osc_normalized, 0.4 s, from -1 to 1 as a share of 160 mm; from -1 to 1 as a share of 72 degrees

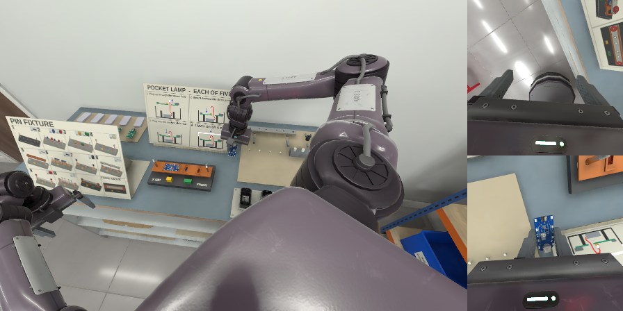R 425 -435 91, 11 6 -99, 88 46 12, 30. L 621 128 107, 0 0 -100, 0 -100 0, 110. Base. Head -49 52. Camera 104 -60 680, 40 -47 -79, -76 -65 0

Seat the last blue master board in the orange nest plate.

[0.172, 0.333, 0.086, 0.007, -0.062, -0.490, 1.00, 0.002, 0.001, -0.002, 0.000, 0.000, 0.000, -1.00, 0.000, 0.000, 0.000, 0.000, 0.000]
